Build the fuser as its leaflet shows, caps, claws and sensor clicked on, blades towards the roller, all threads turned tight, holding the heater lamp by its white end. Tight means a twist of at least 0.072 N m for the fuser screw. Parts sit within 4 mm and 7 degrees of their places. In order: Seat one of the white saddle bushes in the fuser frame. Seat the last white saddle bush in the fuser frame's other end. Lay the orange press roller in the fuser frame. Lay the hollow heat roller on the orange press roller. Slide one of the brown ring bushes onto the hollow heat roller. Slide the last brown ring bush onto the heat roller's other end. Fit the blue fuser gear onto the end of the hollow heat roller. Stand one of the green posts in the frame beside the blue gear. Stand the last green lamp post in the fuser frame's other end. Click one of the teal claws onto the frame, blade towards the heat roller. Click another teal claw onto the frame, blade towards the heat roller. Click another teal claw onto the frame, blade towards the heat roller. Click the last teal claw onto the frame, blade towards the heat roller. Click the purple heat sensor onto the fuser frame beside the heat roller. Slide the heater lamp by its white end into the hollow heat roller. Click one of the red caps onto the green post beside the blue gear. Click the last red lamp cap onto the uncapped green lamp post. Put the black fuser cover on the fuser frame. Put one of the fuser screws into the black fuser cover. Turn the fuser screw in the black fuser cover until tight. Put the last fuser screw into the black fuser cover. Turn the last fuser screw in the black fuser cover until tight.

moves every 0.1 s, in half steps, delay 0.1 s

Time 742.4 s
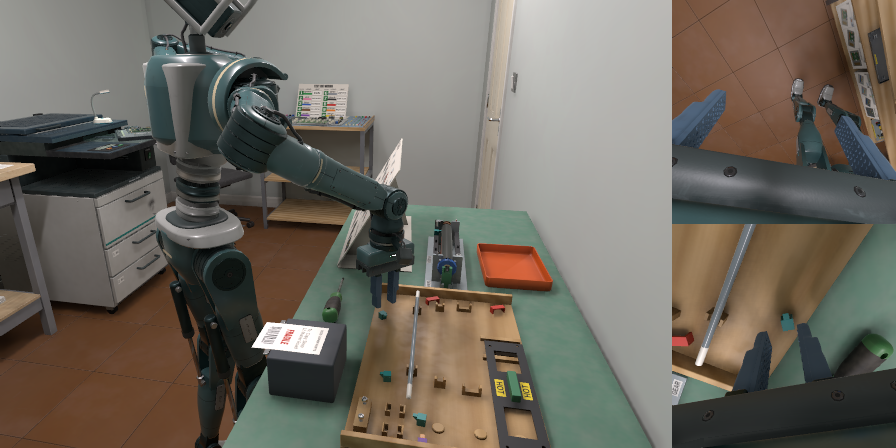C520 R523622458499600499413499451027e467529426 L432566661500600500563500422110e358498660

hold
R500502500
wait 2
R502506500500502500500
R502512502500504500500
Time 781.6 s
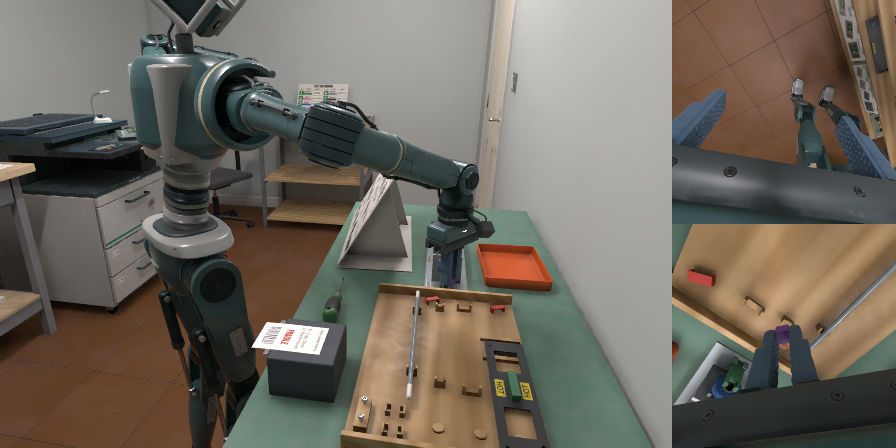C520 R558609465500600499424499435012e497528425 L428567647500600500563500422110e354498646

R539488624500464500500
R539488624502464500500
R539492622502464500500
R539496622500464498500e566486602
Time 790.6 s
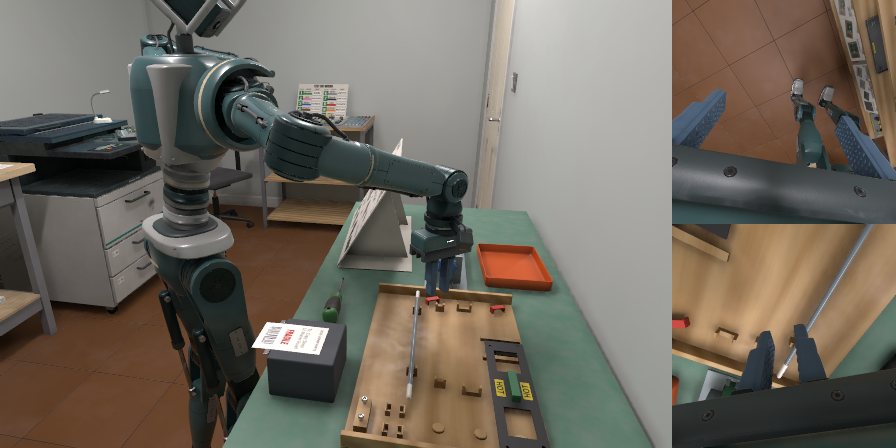C520 R547610447499600500408499460021e485531418 L428567647500600500563500422110e354498646

R455508380500540500500e421514478
R457508380500540500500e429510484
R457508384498538500500e439506489
R460508398498534500500e450504493
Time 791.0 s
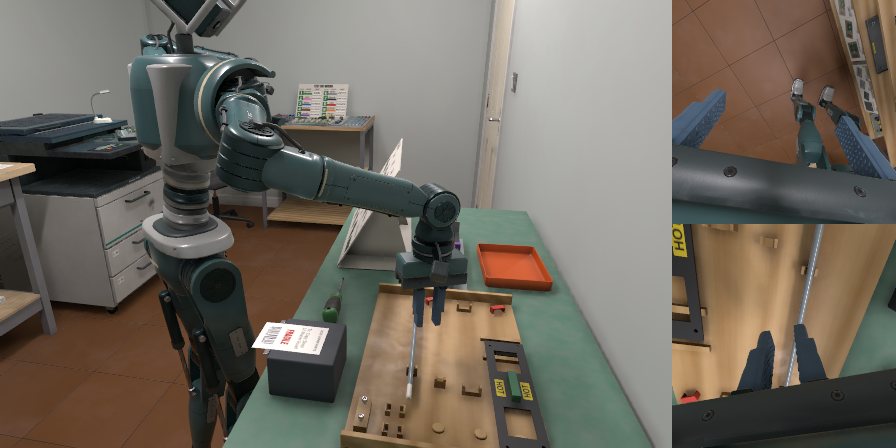C520 R537611422500600500401500488021e468533413 L428567647500600500563500422110e354498646

R467510412500530500500e464506498
R469522418500528500500e476510499
R471532419500526500500e484512501
R474534429498524500500e492512500
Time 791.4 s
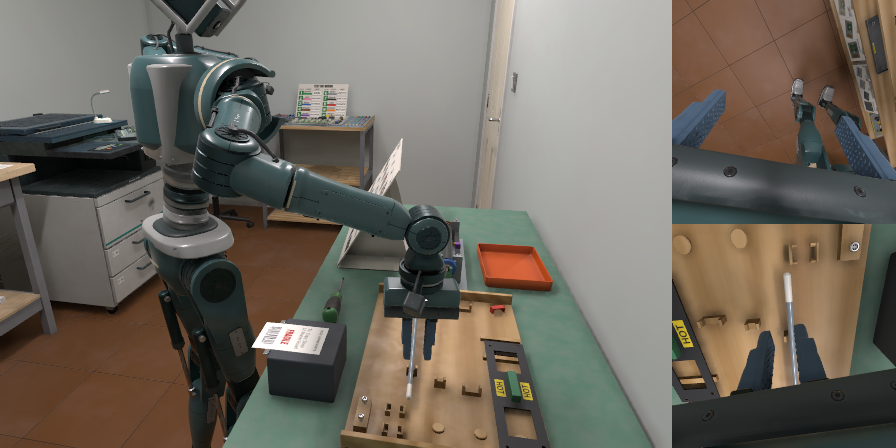C520 R530615403499600500401499510021e460535412 L428567647500600500563500422110e354498646

R479528445498518500500e496512502
R488520469500510500500
R495514488500504500500
hold
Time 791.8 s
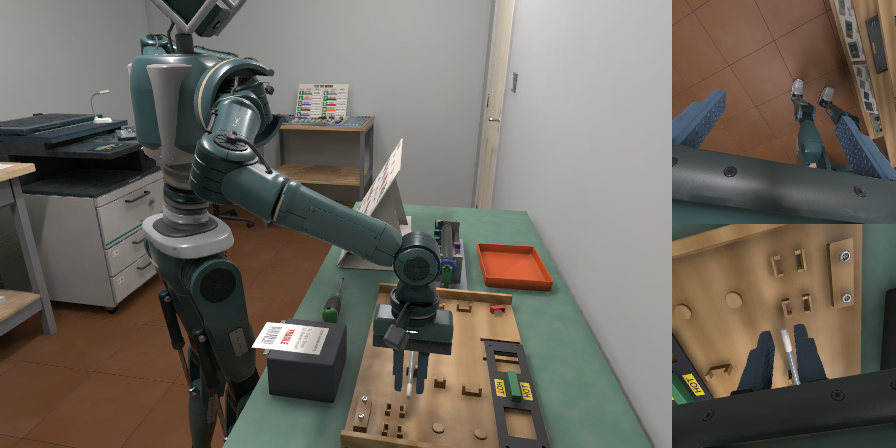C520 R526620393499600500402499521021e459538412 L428566647500600500563500422110e354498646

hold
hold
R500500500
R500502500
R502506500
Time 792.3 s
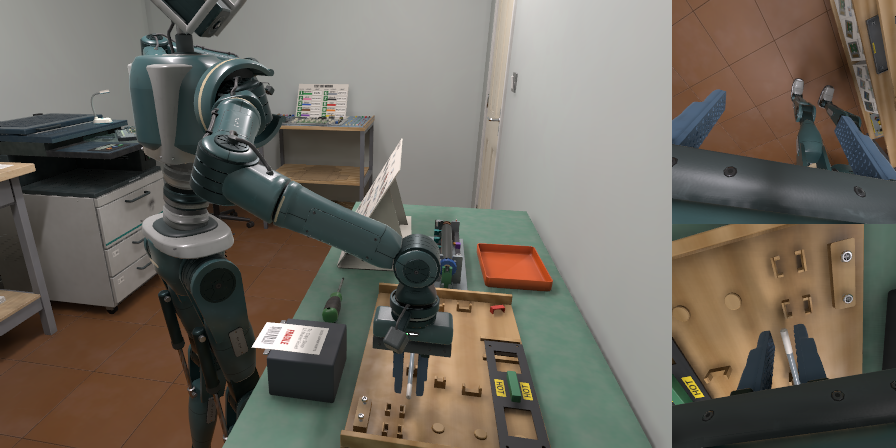C520 R526621394499600500402499522021e459538412 L428567647500600500563500422110e354498646

R502512500
R500518500
R500522500
R500516500
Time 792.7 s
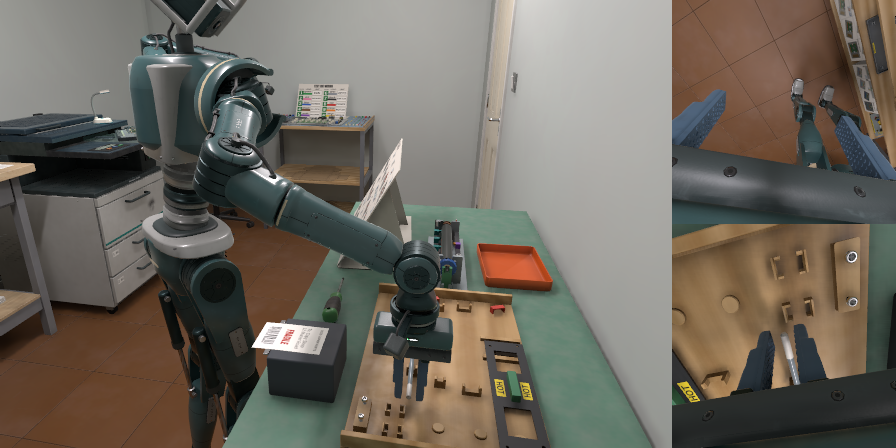C520 R526624393499600500402499522021e460539413 L428567647500600500563500422110e354498646

hold
hold
R500498502500500498479
hold
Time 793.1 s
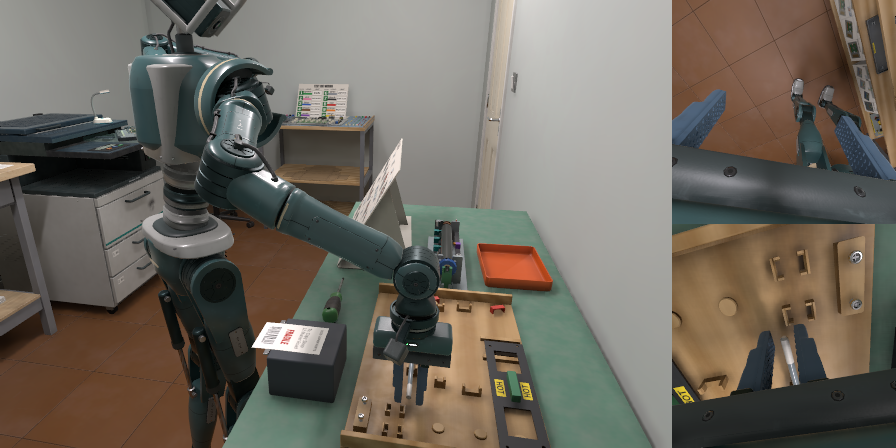C520 R526625394499600500402500522021e461539413 L428567647500600500563500422110e354498646

R500500500
hold
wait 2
R500490500
R500476500
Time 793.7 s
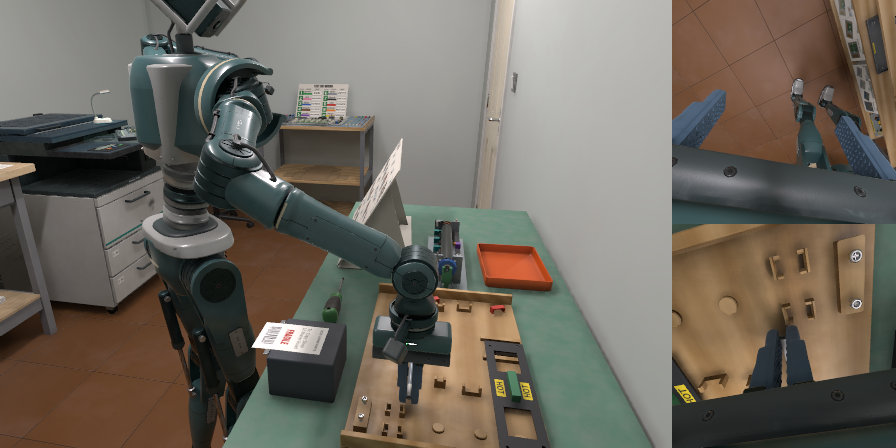C520 R526625394500600500402500522007e460539413 L428567647500600500563500422110e354498646

R504468502
R514466505e504492500
R543476512e534498502
R565490520e559504509
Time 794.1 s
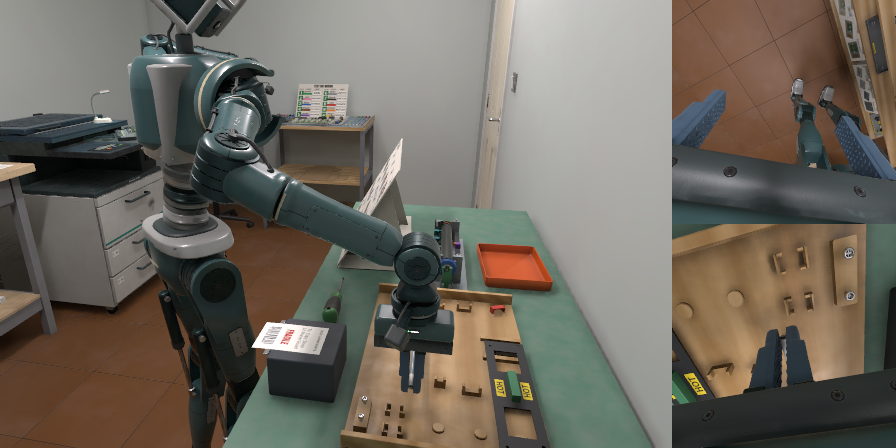C520 R527619394500600499402500522007e459537412 L428567647500600500563500422110e354498646

R569500522500502500500e565506512
R555502519
R535502520
R521502523
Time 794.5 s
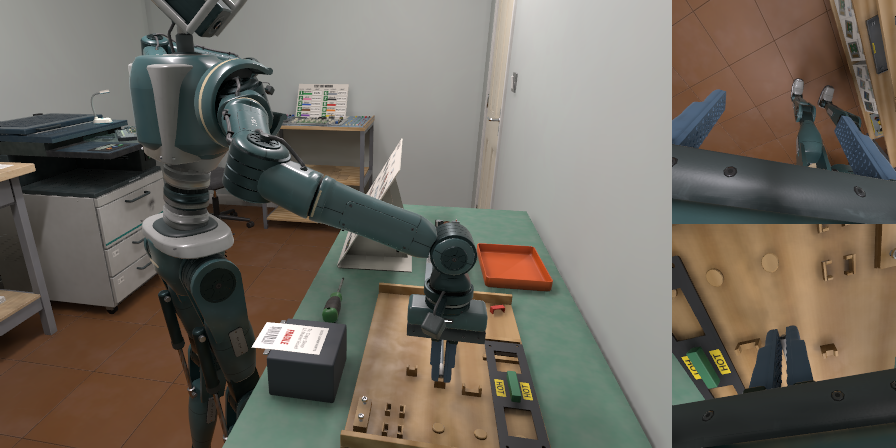C520 R540618398500600500403500523007e471538414 L428567647500600500563500422110e354498646

R511502523
R507502524
hold
R500500504
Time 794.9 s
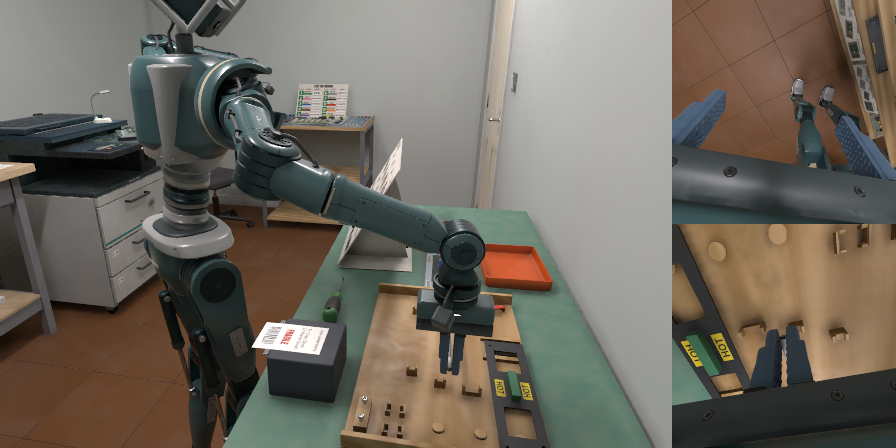C520 R543619403500600499403500523007e474537415 L428567647500600500563500422110e354498646

hold
hold
R501498510
R503498518500500502500
R503498520
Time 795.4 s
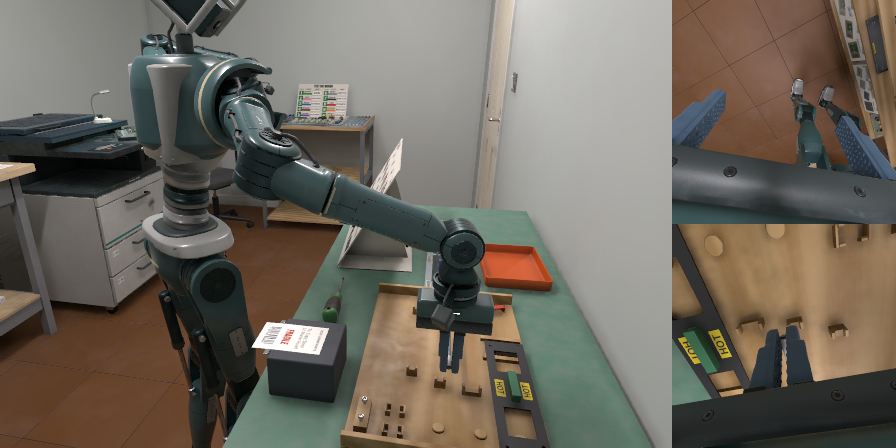C520 R544618404500600499403500523007e474537415 L428567647500600500563500422110e354498646

R503500516
R503500516
R505500516
R505500516e500506502
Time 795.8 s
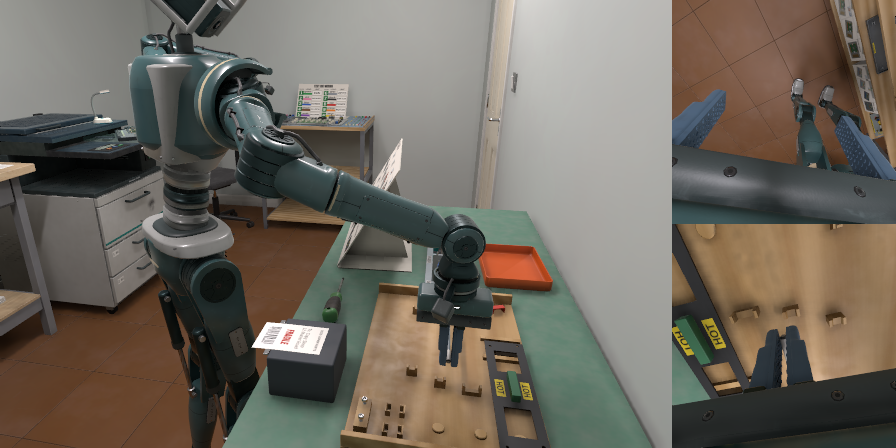C520 R544618408499600499403499523007e475536415 L428567647500600500563500422110e354498646

R503500516
R503500514
R503500512
hold
